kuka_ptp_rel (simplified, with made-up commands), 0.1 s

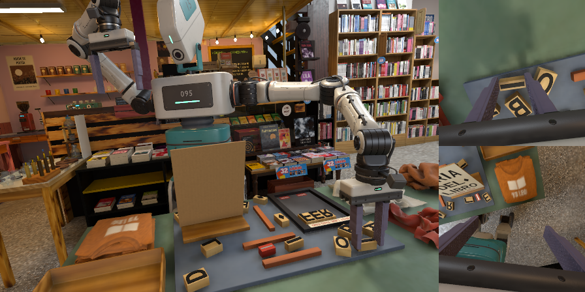R joints 154 34 -114 99 -37 99 -122, 338 -156 483, 0 0 -100, 0 -100 0, 128. L joints 84 71 -109 74 95 -66 19, 442 541 38, 0 0 -100, 29 -96 0, 50. Torso joints 395. Base. Camera 1018 297 423, -96 -20 -20, -19 98 -8

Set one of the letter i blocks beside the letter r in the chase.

R: PTP_REL {A1 0.05, A2 0.06, A3 0.01, A4 0.05, A5 0.02, A6 0.02, A7 0.02}
L: PTP_REL {A1 1.70, A2 1.21, A3 0.94, A4 1.58, A5 -0.75, A6 -2.44, A7 1.00}
L: GRIP(44.9)
